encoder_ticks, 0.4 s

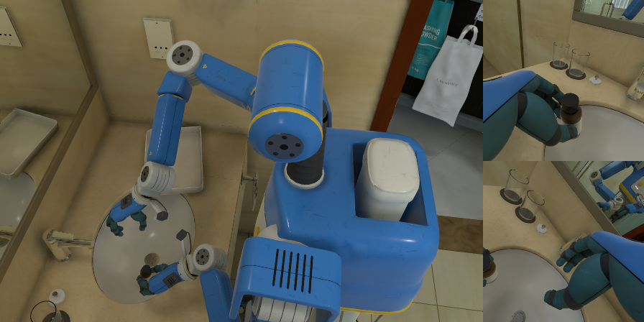R joints 81 52 -96 123 37 -61 91, 498 -46 174, 0 0 -100, 96 29 0, 44, tips 15 17 125, 24 76 126, 6 76 126. L joints 7 23 -62 117 140 90 -37, 444 45 80, 65 -37 -66, -47 -88 3, 21, tips 11 -26 124, 24 -63 126, 3 -62 126. Torso joints 640. Base. Camera 106 561 1274, 8 -63 -78, -99 -12 0
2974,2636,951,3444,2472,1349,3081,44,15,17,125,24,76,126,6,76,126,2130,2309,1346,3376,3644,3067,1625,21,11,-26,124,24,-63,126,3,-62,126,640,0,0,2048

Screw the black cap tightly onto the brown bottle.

3023,2671,884,3415,2526,1610,2813,44,15,17,124,24,76,126,6,76,126,2086,2330,1415,3436,3709,3121,1502,6,18,-56,114,20,-42,118,4,-51,121,638,0,0,2048
